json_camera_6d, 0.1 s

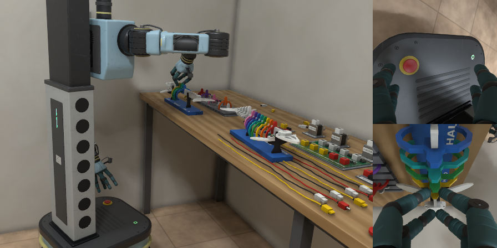R -36 -211 1797, -28 63 72, -91 6 -41, 9, tips 18 -13 131, 19 13 131, -19 9 129, -19 -7 129. L -398 316 1833, 43 90 2, 58 -26 -77, 112, tips 19 66 131, 19 -66 131, -19 -66 131, -19 66 131. Base. Camera 1173, 5 -96 -27
{"right": {"position": [-0.036, -0.211, 1.797], "rotation": [0.300, 0.775, -0.557, -0.911, 0.060, -0.407], "gripper": 0.009, "thumb": [0.018, -0.013, 0.131], "index": [0.019, 0.013, 0.131], "middle": [-0.019, 0.009, 0.129], "ring": [-0.019, -0.007, 0.129]}, "left": {"position": [-0.398, 0.316, 1.833], "rotation": [0.687, -0.347, 0.639, 0.582, -0.263, -0.769], "gripper": 0.112, "thumb": [0.019, 0.066, 0.131], "index": [0.019, -0.066, 0.131], "middle": [-0.019, -0.066, 0.131], "ring": [-0.019, 0.066, 0.131]}, "base": [0.000, 0.000, 0.000]}

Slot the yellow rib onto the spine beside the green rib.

{"right": {"position": [-0.036, -0.212, 1.797], "rotation": [0.300, 0.775, -0.557, -0.911, 0.060, -0.407], "gripper": 0.011, "thumb": [0.018, -0.015, 0.131], "index": [0.019, 0.015, 0.131], "middle": [-0.019, 0.011, 0.129], "ring": [-0.019, -0.009, 0.129]}, "left": {"position": [-0.398, 0.316, 1.833], "rotation": [0.687, -0.347, 0.638, 0.582, -0.263, -0.769], "gripper": 0.112, "thumb": [0.019, 0.066, 0.131], "index": [0.019, -0.066, 0.131], "middle": [-0.019, -0.066, 0.131], "ring": [-0.019, 0.066, 0.131]}, "base": [0.000, 0.000, 0.000]}
